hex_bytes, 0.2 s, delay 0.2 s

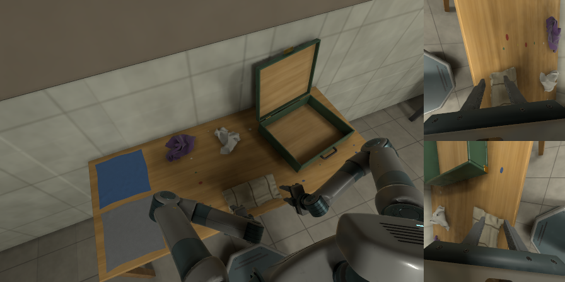R 323 1105 386, -19 85 49, 30 53 -79, 54. L 67 1104 289, -20 85 48, -30 -52 80, 54. Base. Camera 1168, -3 84 54, 100 4 0

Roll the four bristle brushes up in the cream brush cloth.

83468C8756787F37FA52481E97187A97C7FF80852B800800800
